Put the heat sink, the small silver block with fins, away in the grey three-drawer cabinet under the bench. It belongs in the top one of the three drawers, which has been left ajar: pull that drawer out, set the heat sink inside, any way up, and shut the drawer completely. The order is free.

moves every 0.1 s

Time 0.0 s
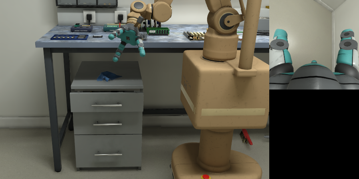C520 R490568554473560425404489525133t500420620i570540620m430540620e567459599

hold
R500501500
R500503500e500503500
R500504500e501505500
hold
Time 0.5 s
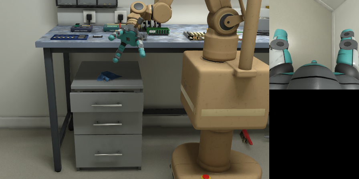C520 R490569554473560425404489526133t500420620i570540620m430540620e566460599

hold
hold
hold
R497505508502504499500t500502500i498499500m502499500
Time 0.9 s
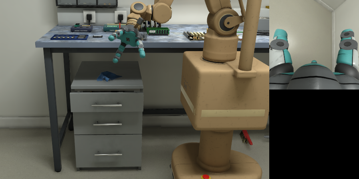C520 R490569554473561425404489526133t500420620i569540620m431540620e567460599

R494512518504508498500t500506500i495497500m505497500
R490519529506512496500t500509500i492496500m508496500
R488524536508515495500t500511500i491495500m509495500
R487526539509516495500t500511499i491495499m509495499
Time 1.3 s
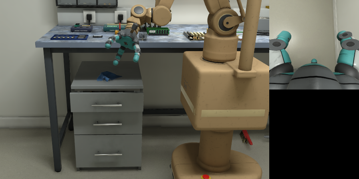C520 R486578567464569437410491542119t500430620i561535620m439535620e563462601

R486527540509517495500t500511499i491495499m509495499
R486527540509518495500t500511499i491495499m509495499
R486527540510518494500t500511500i491495500m509495500
R486527541510518494500t500511500i490494500m510494500
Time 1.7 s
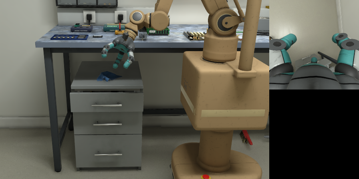C520 R480589583456578455422491561096t500443619i551529619m449529619e556466604

R485526541510517494500t500512500i489494500m511494500
R485527541510517495500t500512500i490494500m510494500
R486527540510518495500t500512500i490494500m510494500
R486527540510518495500t500503500i496498500m504498500
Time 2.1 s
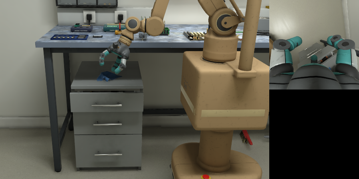C520 R474600600454586477438487577070t500456619i540523620m460523620e547471607

R486527540510518494500t500511497i485491495m515491495
R485527540509518494500t500501500i499499500m501499500
R485527540509518494500t500502500i497498500m503498500
R485527540510517495500t500506499i493496498m507496498
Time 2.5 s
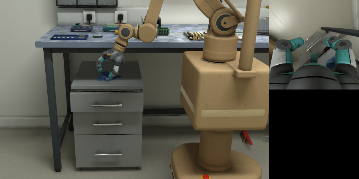C520 R468611616458591499457481589060t500460619i535520619m465520619e538479610

R486527540510517495500t500499501i501500501m500500501
R486527540510518494500t500504499i494497498m506497498
R485527540510518494500t500497502i504502502m496502502
R484527540510517494500t500498501m497502501
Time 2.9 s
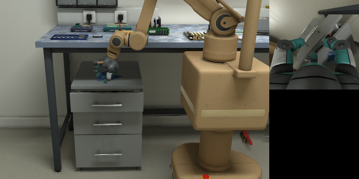C520 R463623633468592520478472593054t500462619i532519619m468518619e529490613

R485527540509517495500
R486527540509517495500
R487525537509516495500
R489520529507513496500
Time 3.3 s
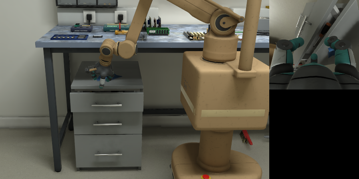C520 R457634649481591537497462592059t500460620i535520620m465520619e521504618

R492514521505510497500
R496507512
hold
R500500500501500500500
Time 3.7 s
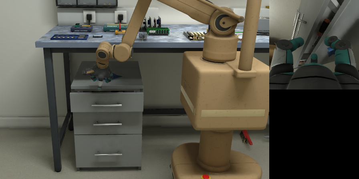C520 R456636653485590541502459591060t500460620i535520620m465520619e519509619

hold
hold
R499509505500500499500
R497520510500500498500
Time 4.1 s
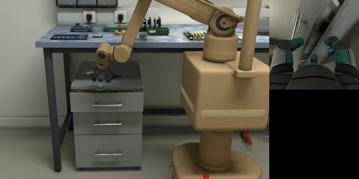C520 R455639654486590542502458591060t500460620i535520620m465520619e518511619

R496529513500500498500
R497530512500500498500t500502500i498499500m501499500
R498528509t500505500i495497500m504498500
R499524506500500499500t500505500
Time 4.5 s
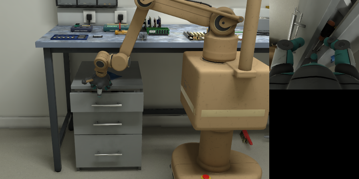C520 R454651659488590542501458591055t500463620i533519620m467519619e515522622

R500521503t500505500i495497500m504498500
R500519502t500505500i495497500m504498500
R500512501t500505500i495497500m504498500
Rt500505500i495497500m504498500
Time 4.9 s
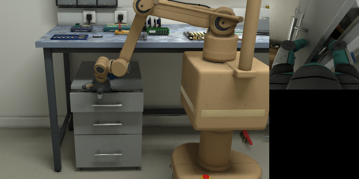C520 R454657659489590542501458591044t500468620i528516620m471517619e514530623

Rt500506500i495497500m504498500
Rt500506500i495497500m504498500
Rt500501499i495497499m504498500
Rt500500499i494497499m505497500
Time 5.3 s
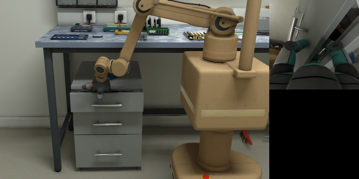C520 R454657659489590542500458591037t500471620i523513620m473515620e514530623

Ri495497499
R500500499i495497501m506497500
R500500490i494497503m506496499
R501500480i494497502m507496499
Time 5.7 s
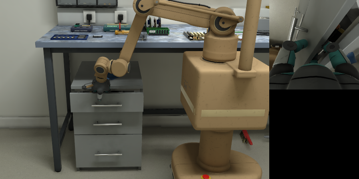C520 R454657658489590542501458591033t500471620i520512623m475514622e514530623

R502500466i492496499m510494501
R502500458i496497497
R502500450m510494499
R502501447m509495497
